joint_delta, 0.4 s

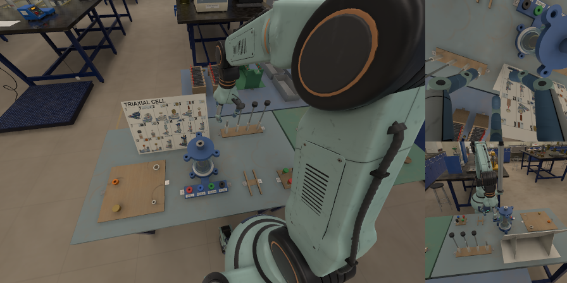R joints -9 18 95 -1 61 -72, 484 74 268, 0 0 -100, 16 99 0, 62, tips 0 -45 146, 30 17 147, -32 19 146. Torso joints 304. Base. Camera 41 198 718, 56 -9 -82, -16 -99 0

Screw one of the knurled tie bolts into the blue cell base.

R585596360506543533477t500514498i488493496m514492496 B500500500
